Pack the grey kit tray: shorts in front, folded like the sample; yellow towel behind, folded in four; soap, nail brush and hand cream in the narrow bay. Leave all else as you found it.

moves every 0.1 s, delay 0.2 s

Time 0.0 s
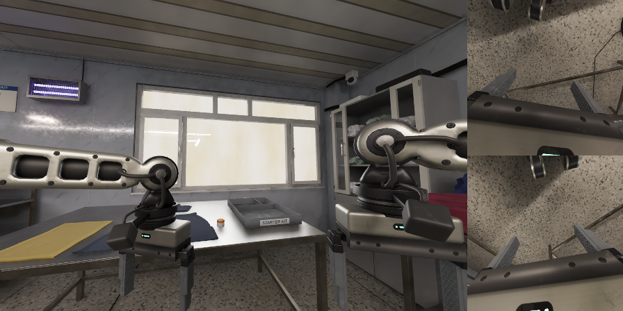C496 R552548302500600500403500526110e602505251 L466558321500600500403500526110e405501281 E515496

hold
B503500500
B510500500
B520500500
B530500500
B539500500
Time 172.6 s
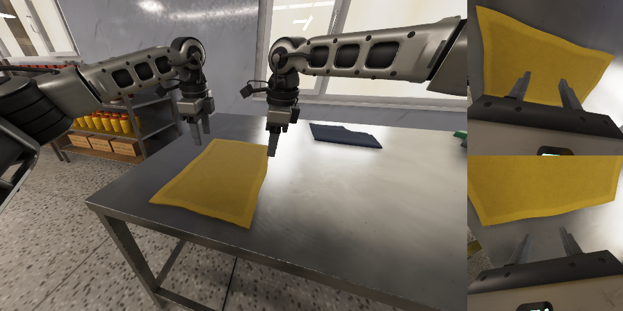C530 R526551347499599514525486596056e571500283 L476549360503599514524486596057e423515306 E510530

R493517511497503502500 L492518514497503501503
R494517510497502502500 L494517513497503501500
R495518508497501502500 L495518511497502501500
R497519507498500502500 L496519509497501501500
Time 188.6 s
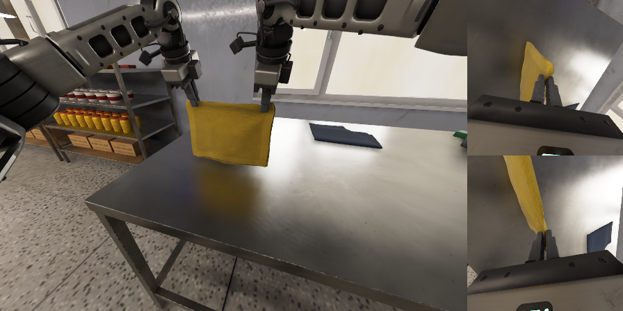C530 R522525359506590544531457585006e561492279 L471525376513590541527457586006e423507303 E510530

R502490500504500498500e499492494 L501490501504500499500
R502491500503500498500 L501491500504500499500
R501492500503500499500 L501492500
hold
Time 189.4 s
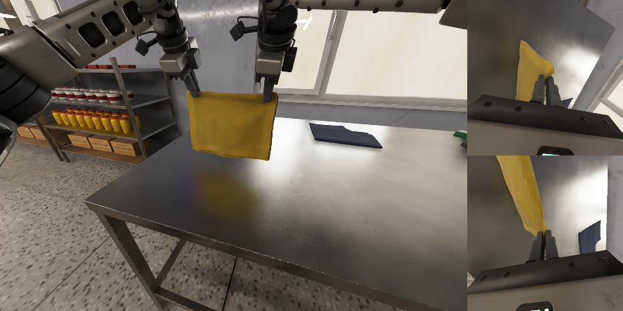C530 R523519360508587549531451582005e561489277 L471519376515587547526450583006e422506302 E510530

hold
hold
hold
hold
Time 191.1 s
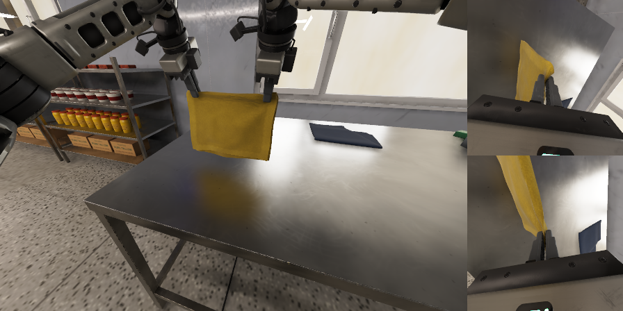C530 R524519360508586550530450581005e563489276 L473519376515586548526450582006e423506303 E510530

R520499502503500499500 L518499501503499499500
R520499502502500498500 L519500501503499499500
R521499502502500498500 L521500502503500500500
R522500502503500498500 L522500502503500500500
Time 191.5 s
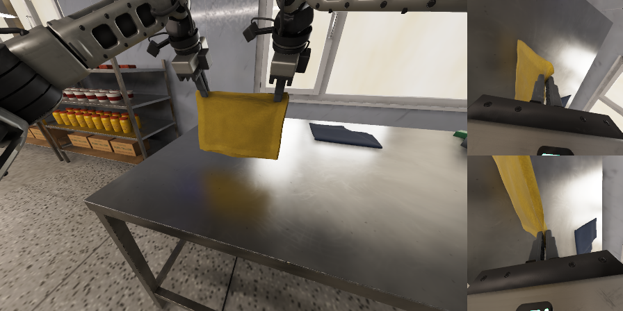C530 R531519361509584553530447580005e568488275 L480519377516585550525447581006e426505303 E510530

R524500502504500498500 L523500501503500499490
R524500502504500498500 L523500501503500499500
R524499502503500499500 L524500501503499499500
R526499502503500498500 L525500501504499499500
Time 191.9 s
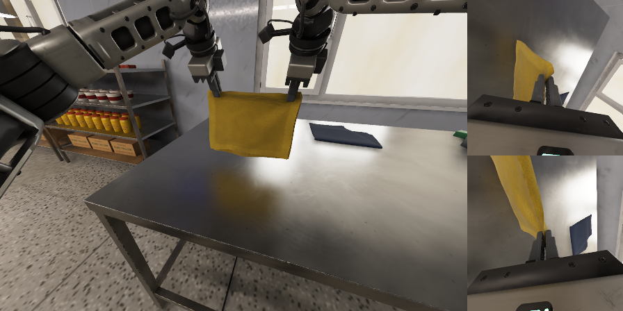C530 R542519362511582557528443577005e577488272 L490519377517582554524443579005e433505305 E510530

R527500501504500498500 L526500501504500499500
R527500501504500498500 L526500501504500499500
R528500501504500498500 L527500501504500499500
R528499501504500498500e517500490 L528500500505500499500
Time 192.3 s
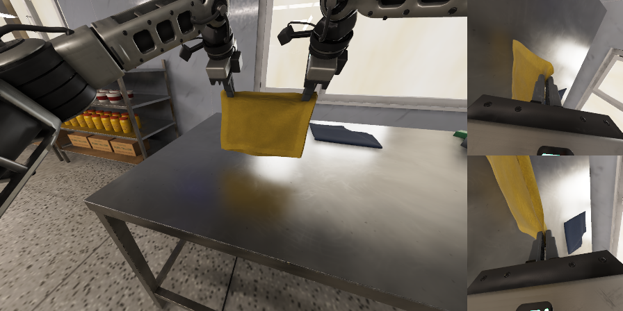C530 R553519362513579561526438574005e585489269 L501519378518579558523439576005e440504306 E510530

R529499501504500498500e517500489 L529500500505500499500
R530500501504500498500 L529500500504499499500
R530501501504500498500 L529500500504499498500
R530501500504501498500 L530500500505500498500
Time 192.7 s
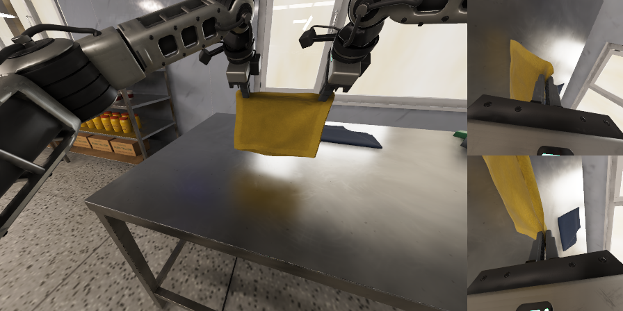C530 R563519363514575564525435571005e591489266 L512519378518576562522435573005e446504306 E510530

R531500499504501498500 L531501500505500499500
R533501499504500499500 L532502499504500499500
R536502499504500499500 L535503499504500499500
R537504499503500499500 L536504499504500499500
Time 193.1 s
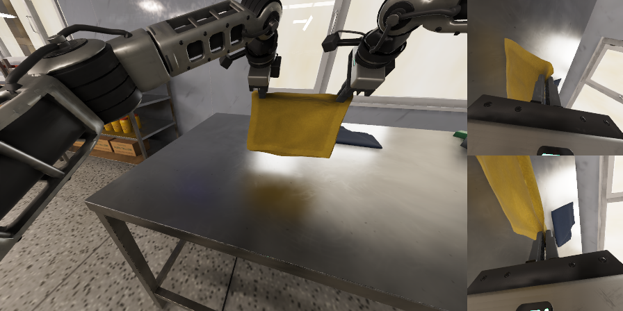C530 R576519363517571568524430568005e598492261 L524520378520572567520430569005e456505305 E510530

R536505499503500499500 L535505499504500499500
R534506498504501499500 L533506498504500499500
R529507498504501498500e513507487 L529507498504500499500
R524509497503500498500 L524508497503500499500
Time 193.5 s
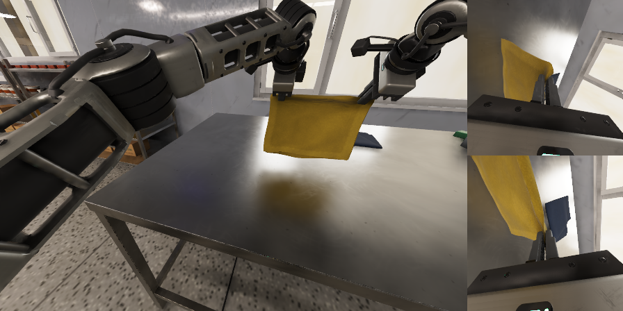C530 R593521362517567572522426564005e608498255 L541522377521568570519427565005e473507301 E510530

R517511494 L516511494
R510515489500500500500 L509515489500500500500
R503517483498501501500 L502518483499500501500
R498518478497500501500 L498519478497500501500
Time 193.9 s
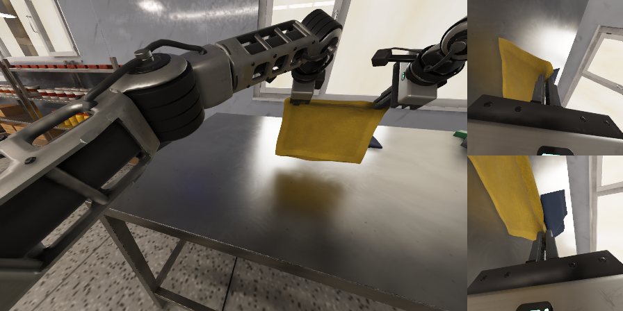C530 R602525360518565574521424561005e613500250 L550526375522565572519424563005e478509300 E510530

R495517474497500501500 L494516475496500501500e481495507
R493514472496500501500 L492514473496500501500
R492513472495500501500 L491513472496500501500
R492515473495500501500 L491515472495499502500
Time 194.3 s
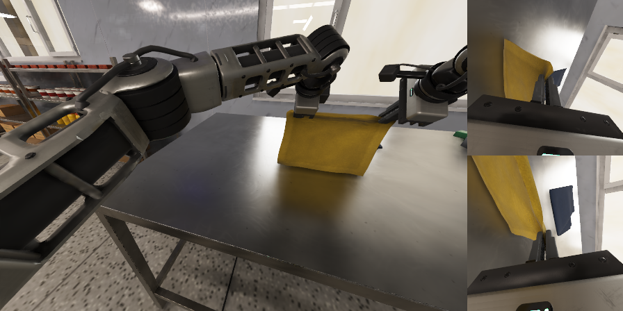C530 R601532352517568572522426564005e617503245 L550533367521568570520427565005e472509302 E510530

R493517474495500502500 L492516474495499502500
R494519475495500502500 L493518475495500502500
R493521477495500501500 L492521477495500502500
R494522478495500501500 L493523478495500502500
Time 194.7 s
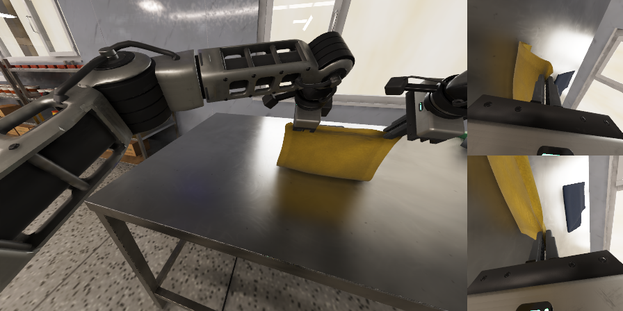C530 R598539339515573567524432569005e622507238 L546540354519573565521432570005e464508305 E510530

R494522478495500501500 L493523478495500501500
R494522478495500501500 L493522478495500501500
R494522477495500501500 L493522478495500502500
R494523477495500502500 L493522477495500502500
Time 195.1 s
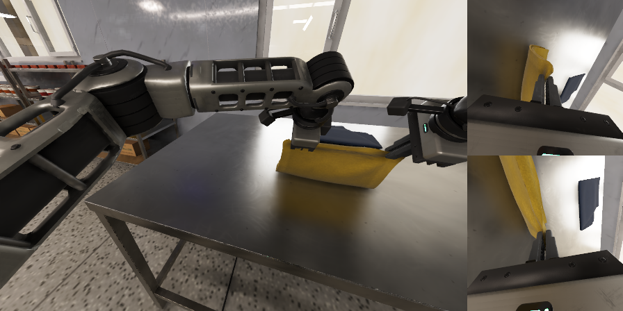C530 R595549330514577562525437574005e624511233 L543549344518578560522437575005e461510307 E510530

R494523477495500502500 L493522477495500502500
R494522478495500501500 L493521478495500502500e498527508
R494520479495500501500 L493520479495500502500e500544511
R494519481495500501500e505515494 L494519481495499501500e501547509
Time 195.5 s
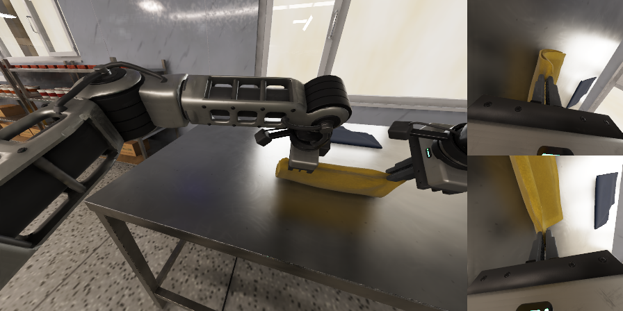C530 R592558320512581557526442577005e627516229 L540559335516582555524443578005e459516309 E510530

R495517482496500501500 L494516483496499501500e501539505
R496515484496500501500 L495515485497500501500e502532502
R496512486497500501500e500504497 L495512486498500501500e503528500
R497512487497500501500e501507494 L496511487498500501500e503526498
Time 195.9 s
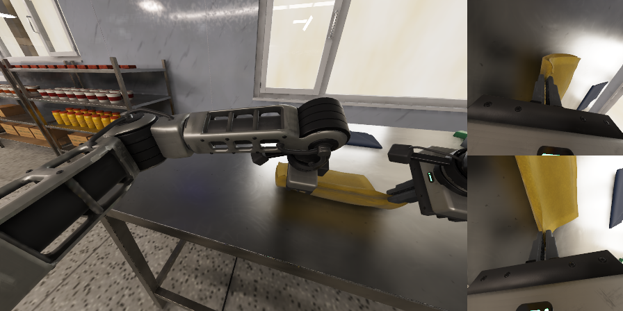C530 R590565313511584552526447580005e628521227 L538566328515585550524448582005e459531311 E510530

R497510487 L497510488498500501500e504523498
R497509488497500500500 L497511489497500502500e503520498
R498507490 L496508490e502515498
R498508491498500500500 L496507491498500501500e501514498
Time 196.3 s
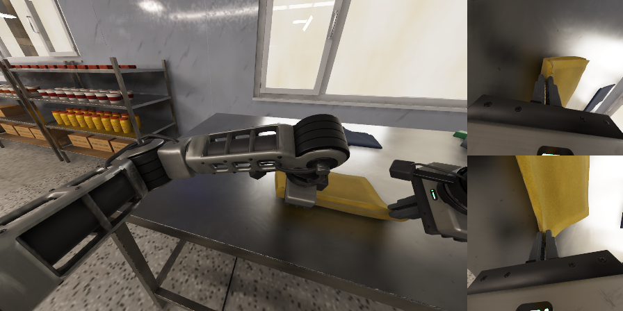C530 R588570306509586549527450582005e629524224 L536571321514587547525451583005e461543311 E510530

R498507492498500501500 L497506492e503515497
R498506493 L498506493498499501500e504512497
R499505493498500500500 L498505494e502508498
R499504494498500500500 L498504495e502507498
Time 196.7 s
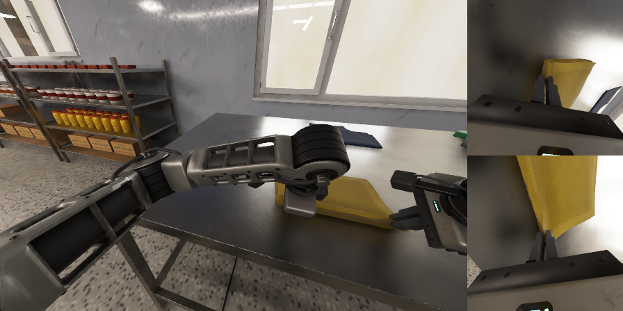C530 R587573303509588548527452583005e629525222 L535573318514588545525453584005e461548310 E510530

R500503497498500500500 L498502496499500500500
R500502499 L499501499
hold
hold
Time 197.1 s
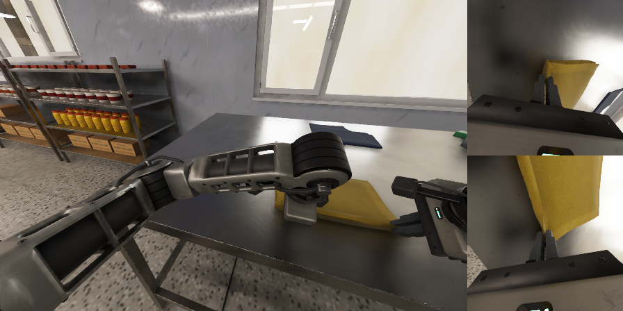C530 R587575301509588546527454584005e629526222 L535575316513589544525454585005e462551309 E510530

R500499498498500500525 L500500500498502501525
R499499496497500501500 L500499499497505502500
R498499494496500501500 L498499495497507502500
R497498491495500501500 L497498490496509502500
